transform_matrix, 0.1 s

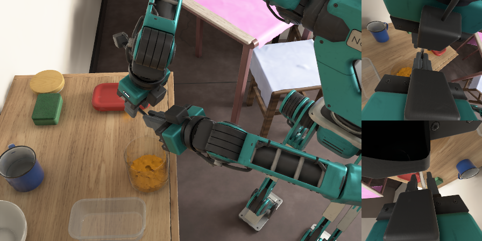R 477 -347 192, 1 -33 -94, 100 4 0, 27. L 475 -302 181, 3 -91 -42, -100 -3 0, 6. Camera 785 71 777, -46 -43 -78, -68 73 0
right matrix: -0.035 0.999 0.010 0.477 0.944 0.036 -0.329 -0.347 -0.329 -0.002 -0.944 0.192; gripper: 0.027
left matrix: 0.018 -0.999 0.028 0.475 -0.424 -0.033 -0.905 -0.302 0.906 0.005 -0.424 0.181; gripper: 0.006

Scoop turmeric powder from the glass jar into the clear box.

right matrix: -0.036 0.999 0.007 0.476 0.967 0.037 -0.252 -0.352 -0.252 -0.002 -0.968 0.194
left matrix: 0.018 -0.999 0.029 0.475 -0.423 -0.034 -0.905 -0.302 0.906 0.004 -0.424 0.181; gripper: 0.000
